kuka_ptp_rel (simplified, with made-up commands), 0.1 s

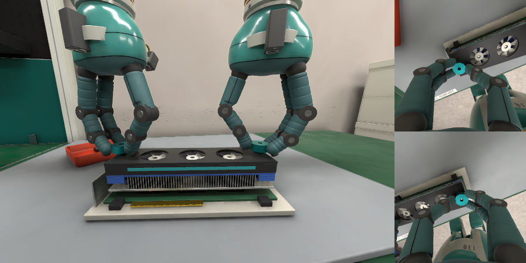R joints 115 60 -71 128 -79 90 21, 375 -91 90, 1 0 -100, -29 -96 0, 15, tips 0 -16 145, 12 16 146, -12 17 146. L joints 107 58 -60 129 -82 98 -19, 371 94 89, 1 0 -100, -41 -91 0, 15, tips 0 17 145, 12 -15 146, -12 -15 146. Torso joints 384. Base. Camera 188 -2 141, 98 -2 -20, -2 -100 0

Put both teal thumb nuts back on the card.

R: PTP_REL {A1 1.45, A2 0.32, A3 -1.18, A4 -0.07, A5 0.54, A6 -0.69, A7 11.53}
R: GRIP(0.3)
L: PTP_REL {A1 -0.32, A2 0.06, A3 0.93, A4 0.19, A5 0.09, A6 0.50, A7 -11.65}
L: GRIP(0.1)
SET_torso({t1 -1.6})
